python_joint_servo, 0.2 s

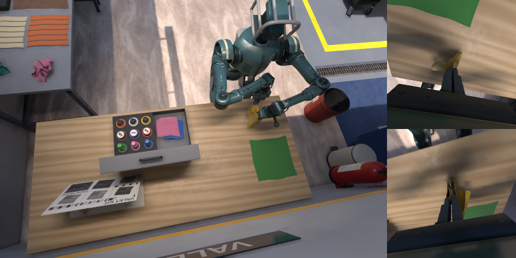R joints 93 15 -84 125 83 -99 109, 316 -1 155, 24 0 -97, -1 100 0, 5. L joints 101 14 -96 90 106 -89 -105, 425 -1 158, -10 0 -99, 0 -100 0, 2. Torso joints 364. Base. Camera 797 -616 1287, -30 14 -94, 16 98 10
right.servo_j([1.620, 0.254, -1.470, 2.188, 1.445, -1.720, 1.908])
right.gripper.move(0.005)
left.servo_j([1.765, 0.243, -1.668, 1.569, 1.857, -1.548, -1.830])
left.gripper.move(0.002)
torso.move(0.364)
base.move(0.000, 0.000, 0.000)

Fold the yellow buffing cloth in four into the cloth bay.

right.servo_j([1.620, 0.255, -1.469, 2.188, 1.445, -1.720, 1.909])
right.gripper.move(0.004)
left.servo_j([1.764, 0.242, -1.668, 1.568, 1.857, -1.548, -1.831])
left.gripper.move(0.003)
base.move(-0.001, -0.016, 0.001)
